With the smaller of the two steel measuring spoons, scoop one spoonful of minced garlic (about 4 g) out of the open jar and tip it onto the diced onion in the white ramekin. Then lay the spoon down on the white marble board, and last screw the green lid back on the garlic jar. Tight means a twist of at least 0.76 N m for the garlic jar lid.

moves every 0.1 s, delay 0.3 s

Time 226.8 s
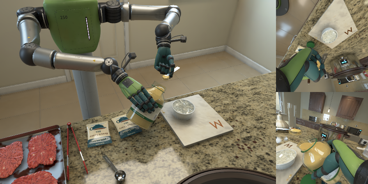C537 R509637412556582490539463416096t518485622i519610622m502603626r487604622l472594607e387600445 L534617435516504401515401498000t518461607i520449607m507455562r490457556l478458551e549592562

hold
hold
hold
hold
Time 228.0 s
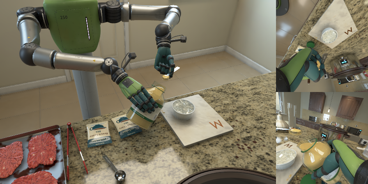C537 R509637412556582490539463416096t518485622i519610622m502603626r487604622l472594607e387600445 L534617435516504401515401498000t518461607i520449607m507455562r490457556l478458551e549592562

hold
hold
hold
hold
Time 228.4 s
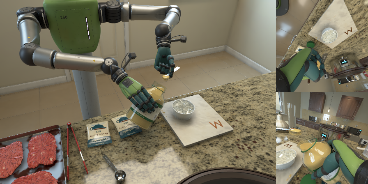C537 R509637412556582490539463416096t518485622i519610622m502603626r487604622l472594607e387600445 L534617435516504401515401498000t518461607i520449607m507455562r490457556l478458551e549592562

hold
hold
hold
hold
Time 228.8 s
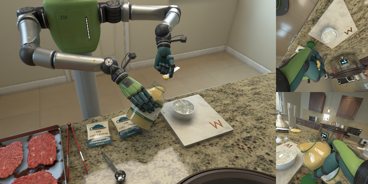C537 R509637412556582490539463416096t518485622i519610622m502603626r487604622l472594607e387600445 L534617435516504401515401498000t518461607i520449607m507455562r490457556l478458551e549592562

hold
hold
hold
hold
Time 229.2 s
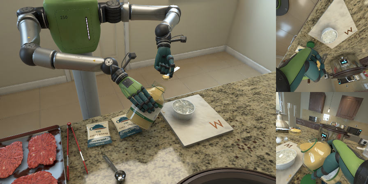C537 R509637412556582490539463416096t518485622i519610622m502603626r487604622l472594607e387600445 L534617435516504401515401498000t518461607i520449607m507455562r490457556l478458551e549592562

hold
hold
hold
hold
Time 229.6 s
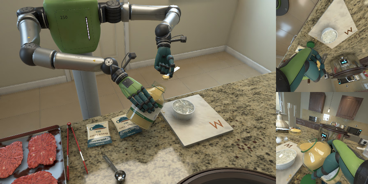C537 R509637412556582490539463416096t518485622i519610622m502603626r487604622l472594607e387600445 L534617435516504401515401498000t518461607i520449607m507455562r490457556l478458551e549592562

hold
hold
hold
hold
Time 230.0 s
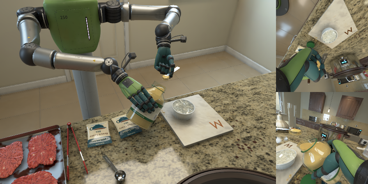C537 R509637412556582490539463416096t518485622i519610622m502603626r487604622l472594607e387600445 L534617435516504401515401498000t518461607i520449607m507455562r490457556l478458551e549592562

hold
hold
hold
hold
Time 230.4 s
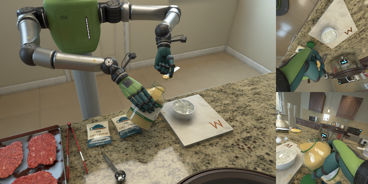C537 R509637412556582490539463416096t518485622i519610622m502603626r487604622l472594607e387600445 L534617435516504401515401498000t518461607i520449607m507455562r490457556l478458551e549592562

L501500501
L505502502500497501500
R499495500 L509504503500493501500
R498495497500500497500 L514506505500490501500
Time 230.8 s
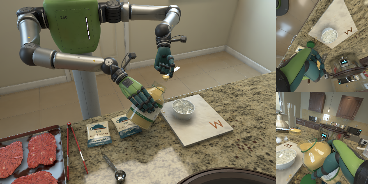C537 R509637412556582490539463416096t518485622i519610622m502603626r487604622l472594607e387600445 L534617435516504401515401498000t518461607i520449607m507455562r490457556l478458551e549592562

R497495493501500493500 L516508506500489501500
R496496489503501491500 L518511506500489501500
R497496487503501489500 L519513505500490500500
R497496486504501488500 L518517505500492500500
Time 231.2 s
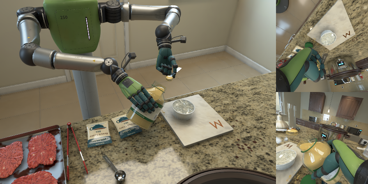C537 R509637411559580491538462416096t518485622i519610622m502603626r487604622l472594607e385602445 L539619436527505404517401500000t518461607i520449607m507455562r490457556l478458551e549593562

R497496485504501487500 L517522504500494500500
R498496483505503487500 L517526503
R499498483506504488500 L515527503500499501500
R500498482506505489500 L513525503500499503500
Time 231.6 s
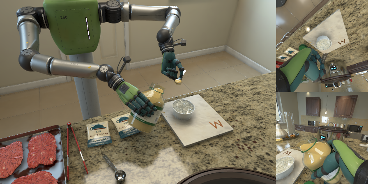C537 R508636405572569494530462413096t517485622i519610622m502603626r487604622l472594607e383610446 L547626438539505408517401502000t518461607i520449607m507455562r490457556l478458551e548594563

R501499482506506490500e510510507 L510521502501499506500
R501500481507507490500e512504506 L506517501501499510500
R501500481508507490500e513501506 L503512501501498513500
R501501483508507491500e514500506 L500507502502498516500
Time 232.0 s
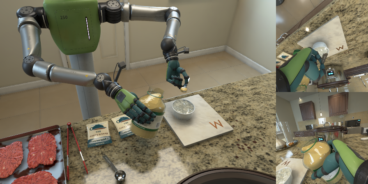C537 R509636397582556495518466408096t517485622i519610622m502603626r487604622l472594607e385617449 L554637439542506409520402503000t518461607i520449607m507455562r490457556l478458551e548595564

R501503484507506492500e514499506 L498504501503498518500
R500505487507505493500e512499506 L498503501502497519500
R498507489506504494500e510499505 L497503500502497519500
R497510492506503495500e508501505 L497503501502497519500
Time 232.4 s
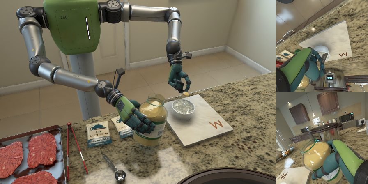C537 R511638388589545493504476403096t516485622i519610622m502604625r487604622l472594607e391617452 L555643440542517411540408501000t518461607i520449607m507455562r490457556l478458551e548595564

R497512494506501495500e507504505 L498503501502497518500
R496512495505501496500e507505506 L498503501502497518500
R497511495504501496500e508505507 L497503500502497519500t502492496i502508494m500500501
R497509496504501497500e508504507 L497503500502498519500
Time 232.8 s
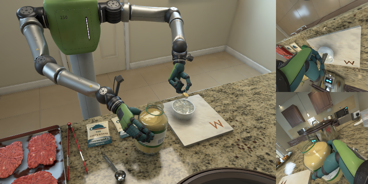C537 R510643383592538492497486401096t515485622i519610622m501604625r487604622l472595607e395619454 L554645440539532414565424501000t518461607i520449607m507455562r490457556l478458551e548596563

R498507497503501497500e507503505 L498503501502498519500
R498503499502500498500 L498502501502497519500
L498502501502497518500
L498502500502497518500
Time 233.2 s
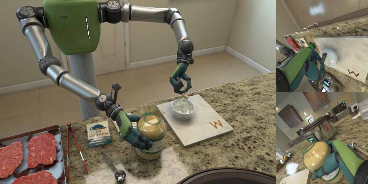C537 R509648381594534494496493400096t515485622i520610622m501604625r487604622l472595607e398621457 L553647440532545416583445502000t518462607i519449607m507455563r490457556l478458551e548597561

L498501500502497519500
L498500500503497519500
L498499501502497519500e500502494
L498499501502497518500
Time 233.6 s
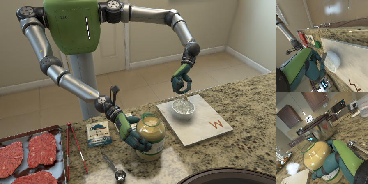C537 R509649381594532494496495400096t516485622i520610622m502604625r487604622l472595607e398621457 L552648441523554419594467505000t519462607i519449607m507455563r490457556l478458551e548598560

L499499500502497518500
L498499500502497519500
L499498500502497519500e497515495
L499498500502497519500e496519495
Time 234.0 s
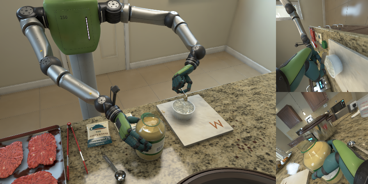C537 R509649381594533494496494400096t516485622i520610622m502604625r487604622l472595607e398621457 L550649441510561422599494508000t519462607i519449607m507455563r490457556l478458551e548600557

L499499501502497519500e496519495
L499497500502497518500e496518495
L499498500502497518500e495519495
L499498500502497519500e494520495
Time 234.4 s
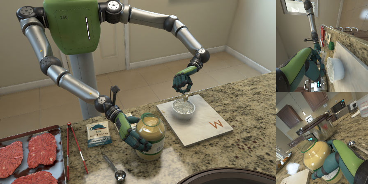C537 R509649381594532494496495400096t516485622i520610622m502604625r487604622l472595607e398621457 L549648441493565424596526514000t519462607i519449607m507455563r490457556l478458551e547608554

L500498501502497519500e493520495
L500498500502498518500e493519495
L500498500502498517500e493517495
L500499500501497514500e494516497
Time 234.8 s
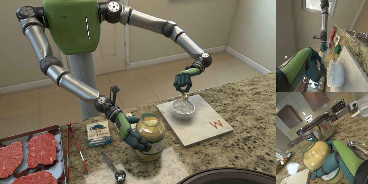C537 R509649381594533494496495400096t516485622i520610622m502604625r487604622l472595607e398621457 L548647441479563426584551520000t519462607i519449607m507455563r490457556l478458551e544616553

L500499500501498511500e494514499
L499499500501499507500
L500499500t501491495
hold
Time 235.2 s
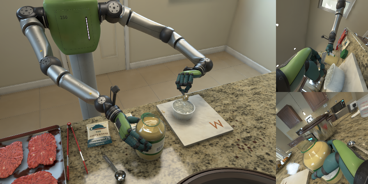C537 R509649381594533494496495400096t516485622i520610622m502604625r487604622l472595607e398621457 L547646441467559426569569524000t519462607i519449607m507455563r490457556l478458551e541623551

hold
hold
hold
hold
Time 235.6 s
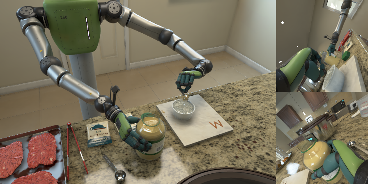C537 R509649381594533494496495400096t516485622i520610622m502604626r487604622l472595607e398621457 L547646441465558426566571525000t519462607i519449607m507455563r490457556l478458551e541623551

hold
hold
hold
hold
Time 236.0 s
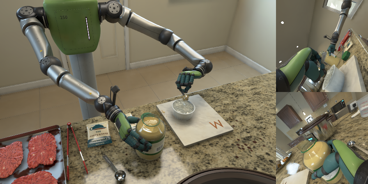C537 R509649381594533494496495400096t516485622i520610622m502604626r487604622l472595607e398621457 L547646441465558426566571525000t519462607i519449607m507455563r490457556l478458551e541623551

hold
hold
hold
hold
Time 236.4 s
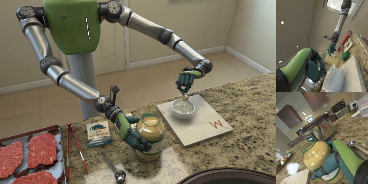C537 R509649381594533494496495400096t516485622i520610622m502604626r487604622l472595607e398621457 L547646441465558426566571525000t519462607i519449607m507455563r490457556l478458551e541623551

hold
hold
hold
hold
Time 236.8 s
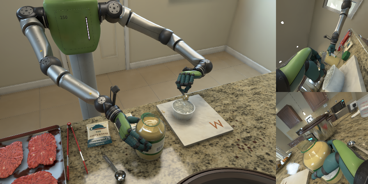C537 R509649381594533494496495400096t516485622i520610622m502604626r487604622l472595607e398621457 L547646441465558426566571525000t519462607i519449607m507455563r490457556l478458551e541623551

hold
hold
hold
hold
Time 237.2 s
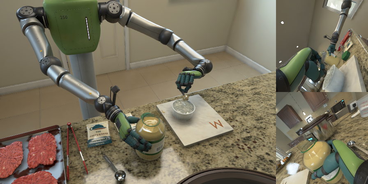C537 R509649381594532494496495400096t516485622i520610622m502604626r487604622l472595607e398621457 L547646441465558426566571525000t519462607i519449607m507455563r490457556l478458551e541623551

Lt500491495
hold
hold
hold
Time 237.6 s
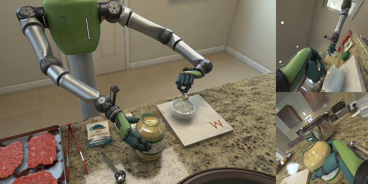C537 R509649381594533494496495400096t516485622i520610622m502604626r487604622l472595607e398621457 L547646441465558426566571525000t519462607i519449607m507455563r490457556l478458551e541623551

hold
hold
hold
hold
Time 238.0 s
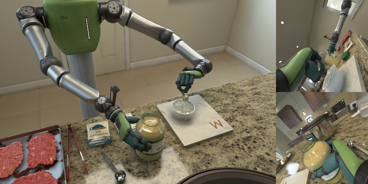C537 R509649381594533494496495400096t516485622i520610622m502604626r487604622l472595607e398621457 L547646441465558426566571525000t519462607i519449607m507455563r490457556l478458551e541623551

hold
hold
hold
L499499500500500495500
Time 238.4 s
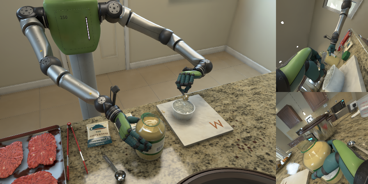C537 R509649381594533494496495400096t516485622i520610622m502604626r487604622l472595607e398621457 L547646441465558426566571525000t519462607i519449607m507455563r490457556l478458551e541623551

L499499500501500491500e501500504
L499497501503500487500e501499505
L499497500505500486500e502496506
L501495500505499484500t500490494i502509494
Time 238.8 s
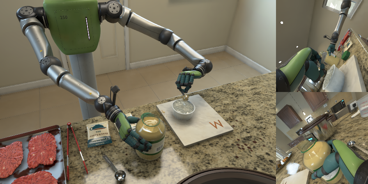C537 R509649381594532494496495400096t516485622i520610622m502604626r487604622l472595607e398621457 L547646440468560426569568525000t519462607i519449607m507455563r490457556l478458551e541623552

L503496500505500483500t500491495
L508497500505500483500t500490494
L513498500505499483500t500491495i502508494
L520498501505499483500
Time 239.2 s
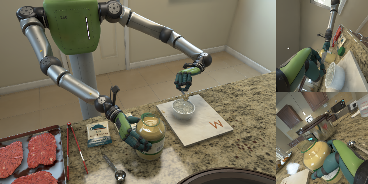C537 R509649381594532494496495400096t516485622i520610622m502604626r487604622l472594607e398621457 L548645440483570431582549529000t519462607i519449607m507455563r490457556l478458551e543619554

L525499501505500483500t500490494i502509494
L528500501505500483500
L528501501505499483500
L528501501505499483500t500488493i502511492
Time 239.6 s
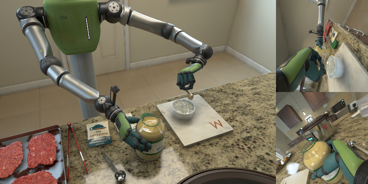C537 R509649381594532494496495400096t516485622i520610622m502604626r487604622l472594607e398621457 L556644441502577436591524533000t518461607i519449607m507455563r490457556l478458551e545614552

L528501500505499482500t501487492i503512491
L526503500505500482500t501485490i503514489
L525506501505500483500t501483489i503515488
L520514501505499483500t502481487i504517486
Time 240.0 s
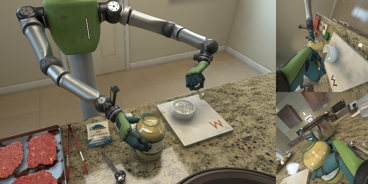C537 R509649381594532494496495400096t516485622i520610622m502604626r487604622l472594607e398621457 L569645441523579443594498534000t518461607i520449607m507455563r490457556l478458551e545611548

L514520500504499484500e501498501
L507526500504499486500
L503528500503499488500
L500526500502500492500t502483489i504515488
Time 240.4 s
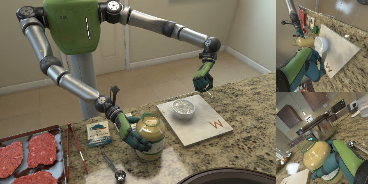C537 R509649381594532494496495400096t516485622i520610622m502604626r487604622l472594607e398621457 L580649442543574448590471533000t518461607i519449607m507455563r490457556l478458551e545610546

L500521501502500495500t501488492i503512491m500500499r499500499l500500499
L500515500t500492495i502508494
L499511500
hold
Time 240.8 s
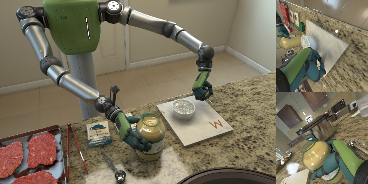C537 R509649381594533494496495400096t516485622i520610622m502604626r487604622l472594607e398621457 L582660442554569452584457532000t518461607i519449607m507455563r490457556l478458551e545612547

L500501501
hold
hold
hold
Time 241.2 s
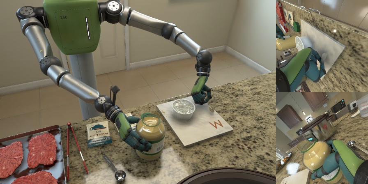C537 R509649381594533494496495400096t516485622i520610622m502604626r487604622l472594607e398621457 L582664442555569452584455532000t518462607i519449607m507455562r489457555l478458550e544613547

L500501500
L500503500
L500504500
L500505500
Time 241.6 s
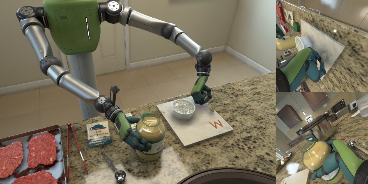C537 R509649381594532494496495400096t516485622i520610622m502604626r487604622l472594607e398621457 L582664442555569452584455532000t518462607i519449607m507455562r489457555l478458550e544613547

L500505501
L500505501
L500504501
L500505500
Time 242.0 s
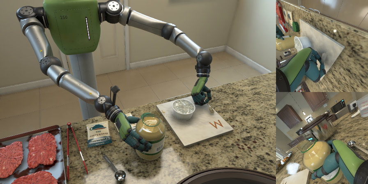C537 R509649381594533494496495400096t516485622i520610622m502604626r487604622l472594607e398621457 L582666442555569452584455532000t518462607i519449607m507455562r489457555l478458550e544614546

R499497500 L500500500t501490495i502509494m500500501l501500501
Lt501489494i502509493
hold
hold
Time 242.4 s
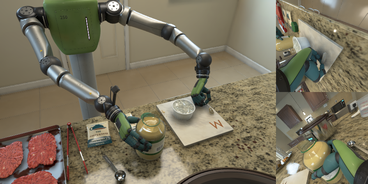C537 R509649381594533494496495400096t516485622i520610622m502604626r487604622l472594607e397621457 L582667442555569452584456532000t518462606i519449607m507455562r489457555l478458550e544614546

hold
hold
Lt501488493i502510492
Lt500493496i501506496
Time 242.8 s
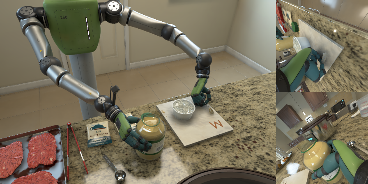C537 R509649381594532494496495400096t516485622i520610622m502604626r487604622l472594607e397621457 L582667442555569452584456532000t518461606i520449607m507455563r489457556l478458551e544614546

Lt500499500i500501500
Lt500501500i500499500
Lt500502500i500498500
Lt500503500i500497500
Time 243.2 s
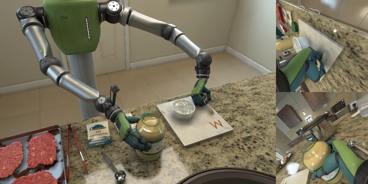C537 R509649381594532494496495400096t516485622i520610622m502604626r487604622l472594607e397621457 L582667442555569452584456532000t517462606i519449607m507455563r489457556l478458551e544614546

Lt500503500i500496500
Lt500508500i499488501m500501504r500501502l500501501
Lt499512500i497480501m500502507r500502506l501502505
Lt500509500i497476501m500502508r500501504l500501504
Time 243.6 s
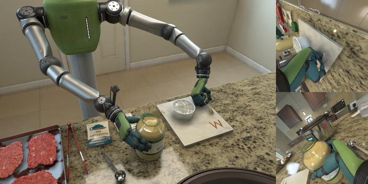C537 R509649381594532494496495400096t516485622i520610622m502604626r487604622l472594607e397621457 L582667442555569452584456532000t517464607i519448607m507455563r489457556l478458551e544614546

L499502500500500499500t500506501i497479501m499500506r501503504l501502504
Lt500502500i498484501m499499504r501502504l501501504
Li498488501m500499503l501501504
Lm500500502
